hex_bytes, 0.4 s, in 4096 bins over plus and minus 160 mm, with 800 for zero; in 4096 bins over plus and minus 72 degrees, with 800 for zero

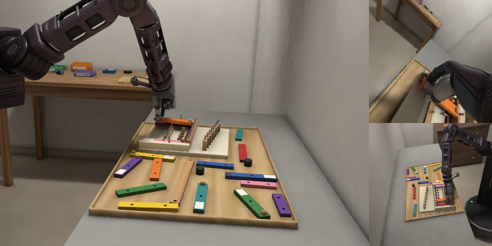R -73 338 1264, -3 100 2, 13 -2 99, 19, tips 13 23 104, 20 54 105, 5 55 105, -9 34 50, -18 35 43. Base. Camera 401, 1 27 96, 100 -4 0

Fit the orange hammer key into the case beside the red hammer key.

8037F981B805810800F2A800800800800800800800800800800800800800800800800800800
